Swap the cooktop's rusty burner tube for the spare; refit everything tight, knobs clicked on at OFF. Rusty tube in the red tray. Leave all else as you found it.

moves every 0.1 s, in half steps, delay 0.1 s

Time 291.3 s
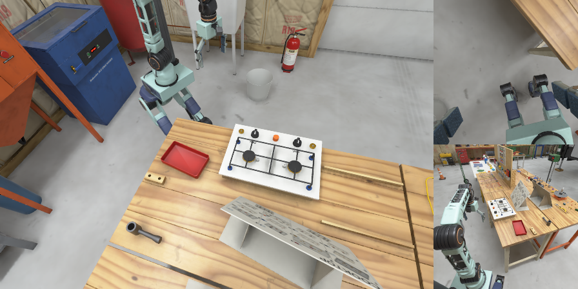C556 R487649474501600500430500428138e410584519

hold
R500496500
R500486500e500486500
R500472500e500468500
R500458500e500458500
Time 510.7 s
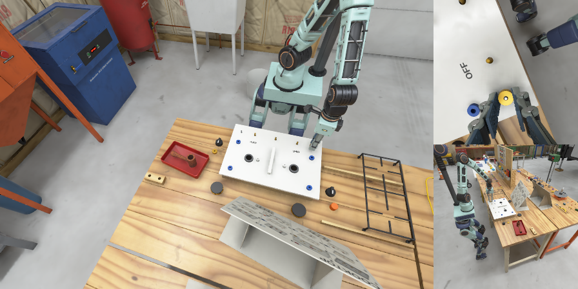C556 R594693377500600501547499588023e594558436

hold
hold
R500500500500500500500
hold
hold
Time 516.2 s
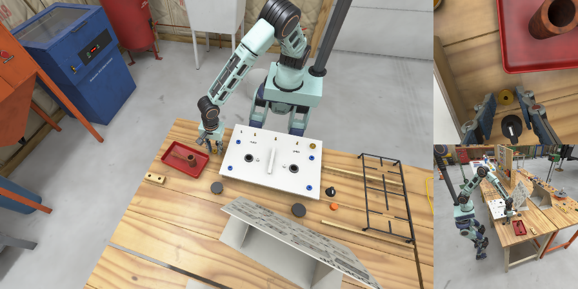C556 R485708382500600500405500530031e542578413

hold
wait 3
R500488500
R500474500
R500452500
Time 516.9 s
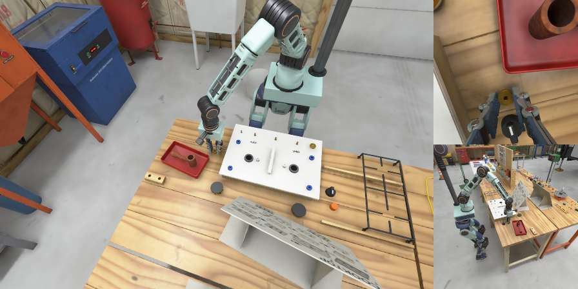C556 R485706382500600500404500530024e543576414

R500432498500494500500
R502424500500460500500
R504428502502424498500
R513440509502410498500
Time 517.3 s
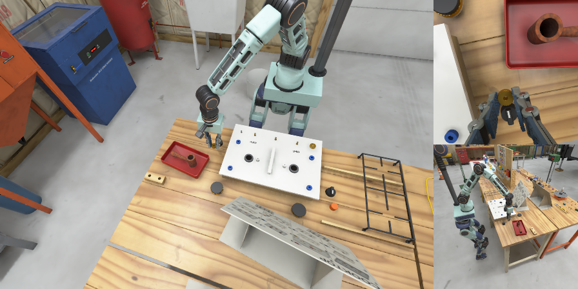C556 R485693382500600499401500517024e546571419

R527452514500406498500
R546470526498406500500
R557486533500406498500
R565496536500406498500
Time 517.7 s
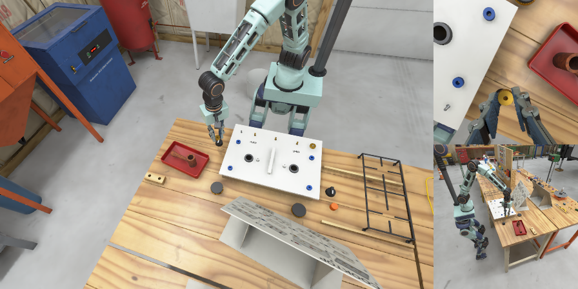C556 R492683387499600499419499441024e551562433

R569500538500408498500
R569500540500408498500
R567500540500408498500
R561508535500408498500
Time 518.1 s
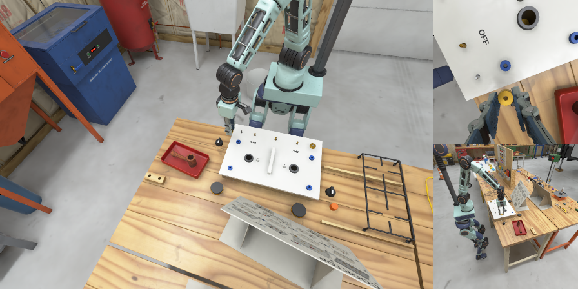C556 R505682394500600500468499405024e557558441

R550516528500414498500
R531522517502432498500
R513522507502454500500
R504516502500478500500
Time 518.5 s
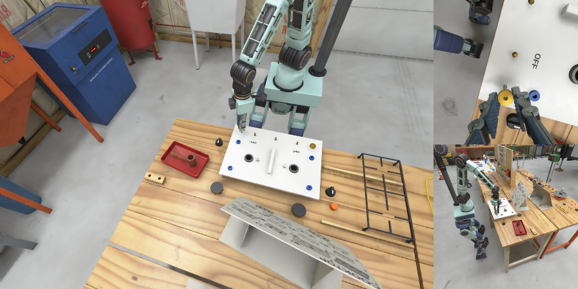C556 R516685400500600500530500405024e561556447

hold
hold
hold
R500500498
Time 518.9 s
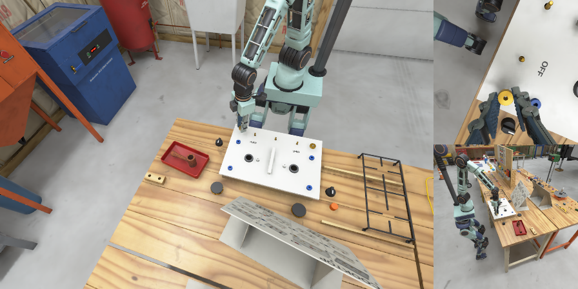C556 R517687400500600500539500408024e561556446

R500504498
R500508498
R502510500
R502510500
R502510500
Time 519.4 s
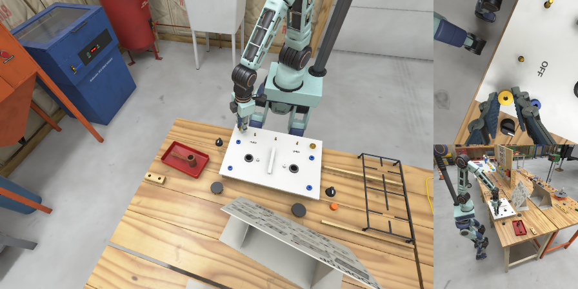C556 R517689400500600500539500408024e560556445

R500510500
R500498500
hold
hold
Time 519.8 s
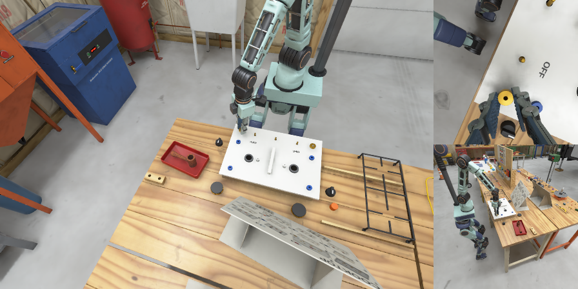C556 R517690400500600500539500408024e559557445

hold
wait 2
R502502500
hold
R500504500
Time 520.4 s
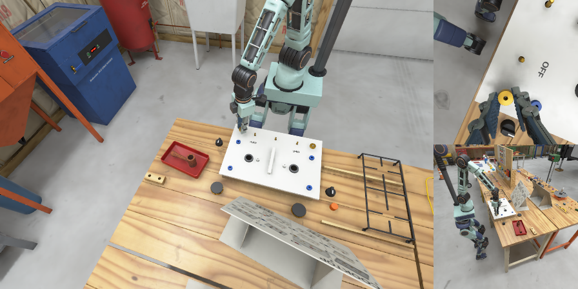C556 R517689400500600500539500408024e559556445

hold
hold
R502502500
R502502500
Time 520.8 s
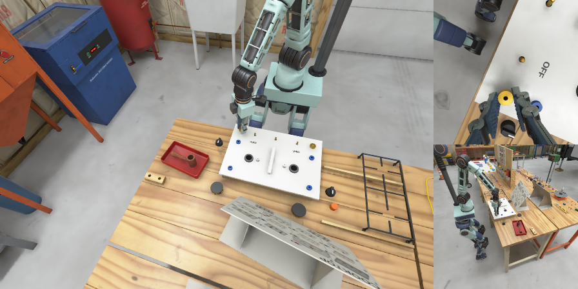C556 R517690400500600500539500408024e559557445

R502504500
R500504500
R500504500
hold
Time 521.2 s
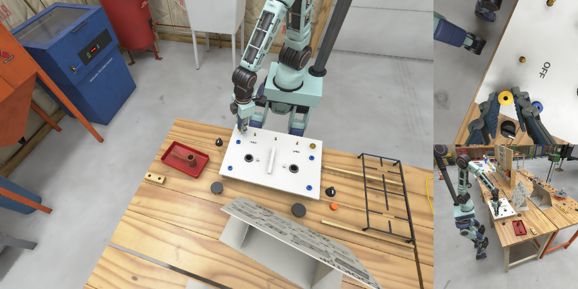C556 R517691400500600500539500408024e559557444

R502502500
R502504500
R500504498
R500504498
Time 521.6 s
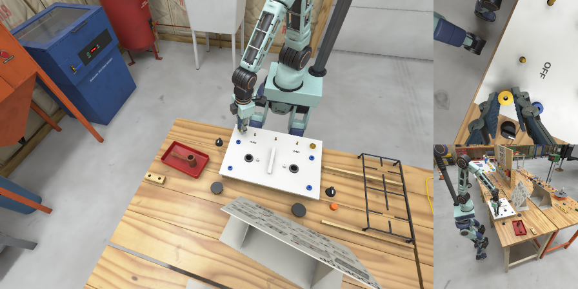C556 R517691400499600500539500408024e558557444

R502504500
hold
R502504498
hold
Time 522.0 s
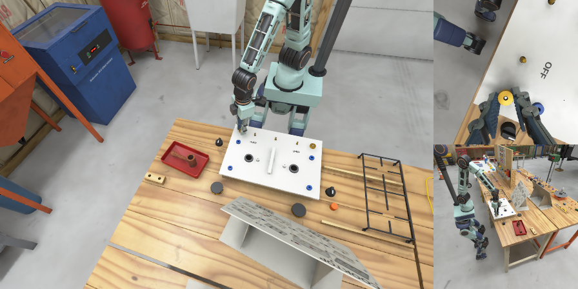C556 R517692400500600500539500408024e558557444

hold
hold
R502504500
R500504500
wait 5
R502504500
hold
R500504498
hold
R498504498
R498504500
hold
hold
R498504502
R500504504
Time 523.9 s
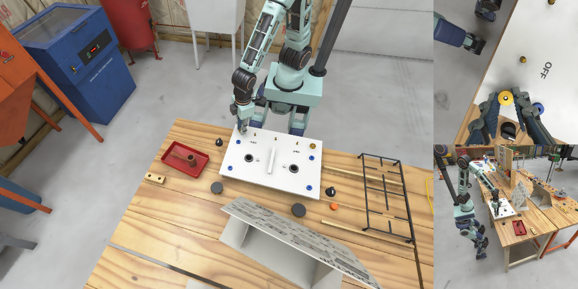C556 R517692400500600500539500408024e558557443

hold
R502504502
hold
R504504502
hold
R506506501
R506504499
